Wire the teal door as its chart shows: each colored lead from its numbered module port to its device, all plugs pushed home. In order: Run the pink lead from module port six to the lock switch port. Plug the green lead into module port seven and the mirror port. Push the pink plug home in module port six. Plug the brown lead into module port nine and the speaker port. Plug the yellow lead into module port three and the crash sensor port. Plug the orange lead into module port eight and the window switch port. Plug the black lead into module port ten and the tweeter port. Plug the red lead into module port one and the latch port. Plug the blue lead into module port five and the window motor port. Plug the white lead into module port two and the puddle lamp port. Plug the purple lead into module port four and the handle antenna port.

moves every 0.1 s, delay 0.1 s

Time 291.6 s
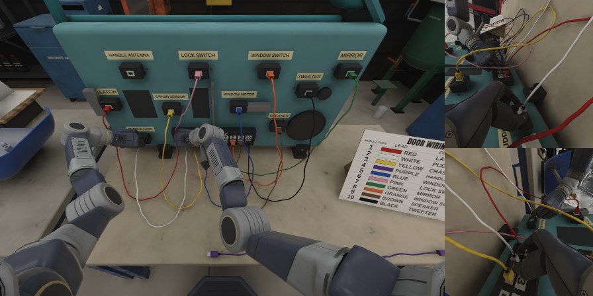C549 R462644382497574567400503493004t518534624i516559625m507545563r490543556l478542551e514607281 L409645381502574567400497507003t518466624i516440625m507455563r490457556l478458551e425607292 E500548

R504500507501501502500 L501500507501500498500
R503499507 L501499507
hold
hold
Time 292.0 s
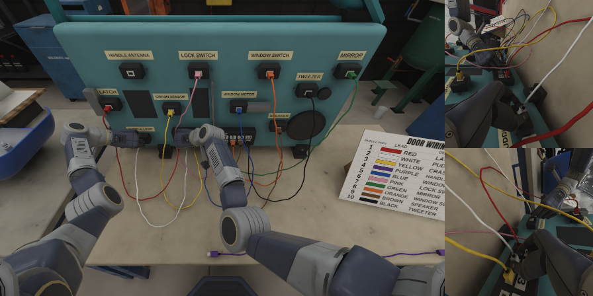C549 R462644382496574568400502493004t518534624i516559625m507545563r490543556l478542551e514607281 L409645382503574567400498507003t519466624i516440625m507455563r490457556l478458551e425606292 E500548

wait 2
R502499503e496498498 L501499503
R502499500 L502499500
R501499498 L502498498
R501498497 L502498497
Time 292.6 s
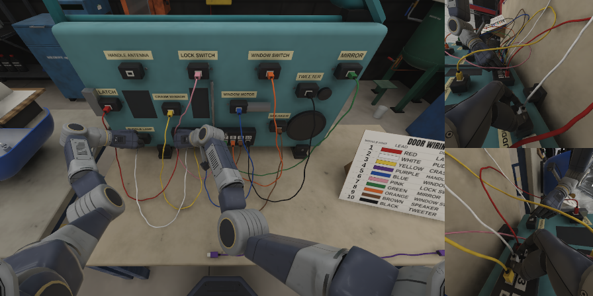C549 R462644380496573568400501493004t517534624i516559625m507545563r490543556l478542551e513608278 L409645380503574567400498507003t518466624i516441625m507455563r490457556l478458551e426608290 E500548

hold
hold
R501498499 L502498500
R501499500 L502499501t501477491i504522491
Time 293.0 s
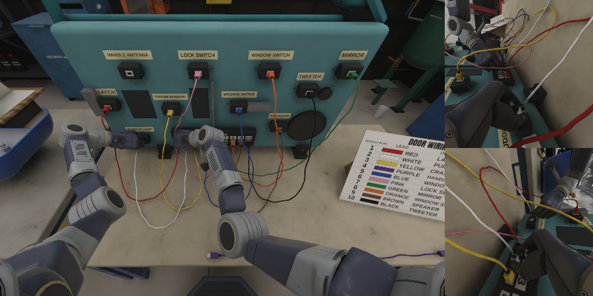C549 R462644380497573568400501493004t517534624i516559625m507545563r490543556l478542551e513608276 L409645379503574567400498506003t517466624i516441625m507455563r490457556l478458551e426608289 E500548

R501499501t501523491i504478490m500500502r500499502l500499501 L502499501t500492498i501508498
R501499502t499508497i501493497m500499504r500497504l501498505 L501499502t500501500i500499500
Rt498498500i499503500m499498509r500498508l501497506 Lt499502500i499498500
Rt498496500i499505500m499499505r500499505l501498506 Lt499503500i499497500
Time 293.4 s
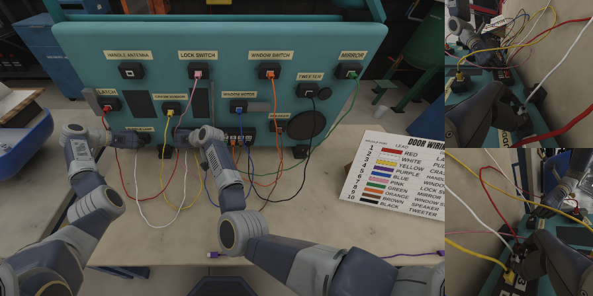C549 R462644381496573568400501493005t517532624i516560625m507544568r490540561l478540555e513608278 L409645380503574567400498507006t518468625i516438625m507455563r490457556l478458551e426607290 E500548

R501498500t498497500 L501499499t499503500i499497500
R501497497t497497500i499504500m500500502r500500502 L501497495
R501494487i499504501m500500502l500500501 L501493487t499502500m500501503r500502502l500501502
R501490476m500500502r500500502l500500501 L502489477m500502504r500501504l500501503
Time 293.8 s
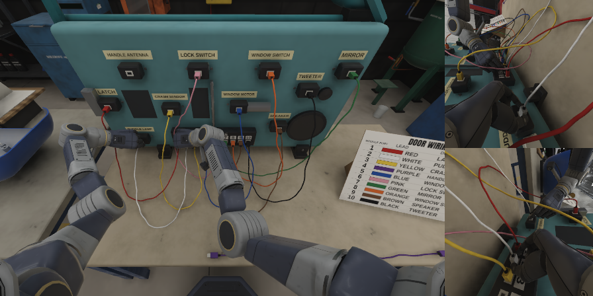C549 R462643378496573568400501494010t514529624i515565625m506544572r490540564l479539559e513609275 L409644377503574567400498507011t517471625i515436626m507455563r490457556l478458551e427609288 E500548

R501487461t501500500i500500501m500500502r500500502 L502486461t498501500m499501508r500502507l501502506
R501486447i500498499m500500502 L501485446l500501504
R502486436500501500500i500498499e508527454 L501486436500499500500r500500504
R502487431500503500500e513526451 L502487432500497500500m500500502r500500502l500500502
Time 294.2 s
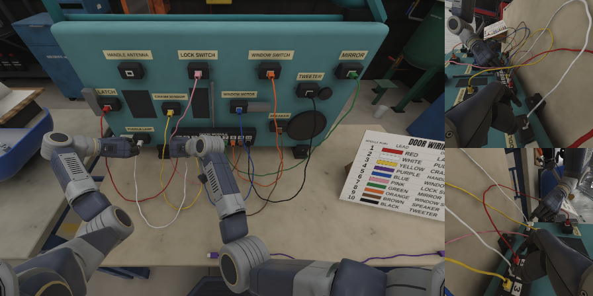C549 R462637357496573568400501494010t515529624i515564625m506544574r490540566l479539559e515620258 L410637357502573568400498506011t515472625i515435626m506457571r490459563l478460556e432621277 E500548

R503489432499509499500e518523453 L503489433500492500500i500499500m500500502r500500502
R505490437499515499500t500497500i500503500e521518458 L505490437500486500500t500502500i500498500m500500502
R508492445500520499500e521513464 L508492446500480499500i500498500m500500502r500500502l501500501
R513494453500524500500e518509471 L512494455500477499500r500501501
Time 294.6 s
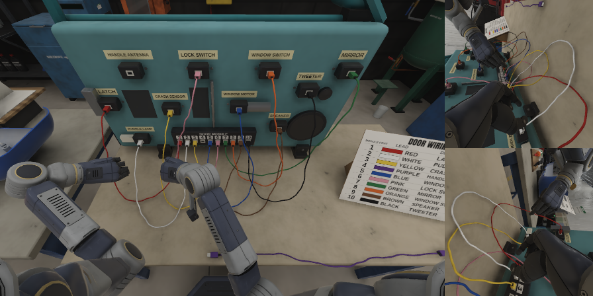C549 R465633331510573568401502513013t515527624i515566625m506544574r490540566l479539559e525629240 L411633330488573568401498485013t515473625i515433626m506457573r490459565l478460558e442631258 E500548

R520496461500526500500 L515497464500475500500l500500501
R527498468501526499500 L518499470500475500500l500501501
R537500472501526499500e527508498 L522500475501475500500
R547502474500526499500e534509507 L527502478501475500500
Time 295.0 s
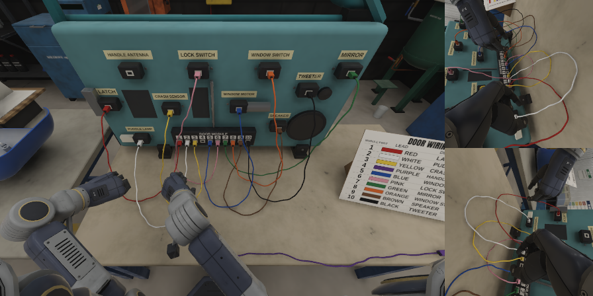C549 R477631316535572560413501549014t515526624i515567625m506544574r490540566l479539559e535632234 L417633317464573558414498450014t515474625i515433626m506457574r490460566l479461559e454635231 E500548

R557504476500525499500e538508505 L532503481501476501500
R562506478500524499500 L533504483501477501500
R564506481500521499500 L533505485502480500500
R564507483500518499500 L532505488502483500500
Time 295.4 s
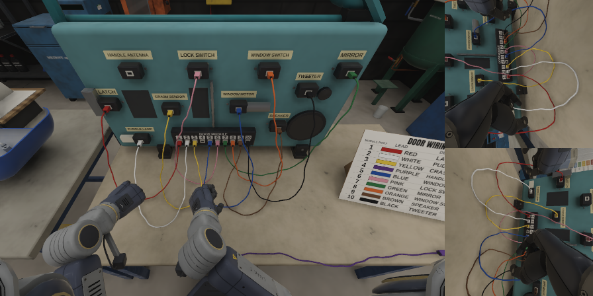C549 R503633306553572545434501575014t515526624i515567625m506544574r490540566l479539559e553635236 L430635309446572543436498424014t515474625i515433626m506457574r490460566l479461559e457625201 E500548

R566508484500517499500 L531506489501484500500
R569508485500517499500 L531507488501485500500e518482480
R571508486500516499500e562484492 L531507488501486500500e521483484
R572509486500514499500e565475486 L531507489501486501500e513489490
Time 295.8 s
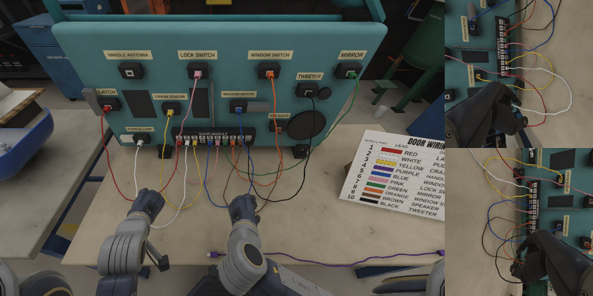C549 R532637299562572533453500588014t515526624i515567625m506544574r490540566l479539559e578631235 L443638304438572531454499411014t515474625i515433626m506457574r490460566l479461559e464617191 E500548

R572509486500514499500e566466481 L530508489501487501500e506494495
R570508487500513499500e562457475 L528508489501488500500e499500500
R569508487500512499500e555448467 L526508489500488500500e499503504
R570508488500512499500e546441461 L525508489500488500500e499506508
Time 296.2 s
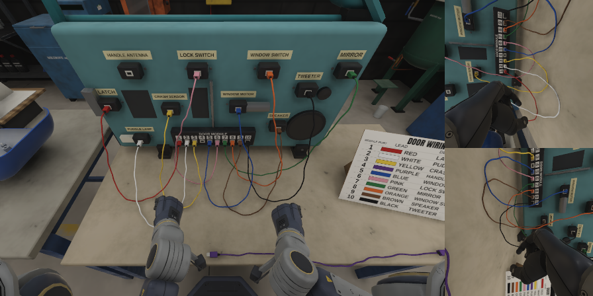C549 R563641294567571520471500596014t515526624i515567625m506544574r490540566l479539559e606612224 L456641299433571519472499404014t515474625i515433626m506457574r490460566l479461559e464616190 E500548

R570508489500512500500e534438456 L523508489501488500500e501507509
R570508489500511500500e509447441 L523509489501489500500e501509512
R570509489500510499500e481464429 L522509489500490500500e499512515
R570509490500510499500e462482433 L520509489500490500500e498513518
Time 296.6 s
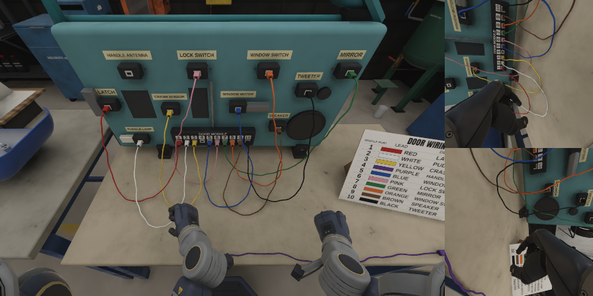C549 R594644289570571508487501599014t515526624i515567625m506544574r490540566l479539559e610590199 L466645294430571508488500401014t515474625i515433626m506457574r490460566l479461559e464620195 E500548

R570509491500508500500e456495448 L518509489500491500500e501509514
R570509492501506500500e461503465 L517510489500494500500e501506510
R571509493501504499500e471509481 L516511488500496500500e501503505
R571509494500502499500e482512494 L514511488500497500500e502500501
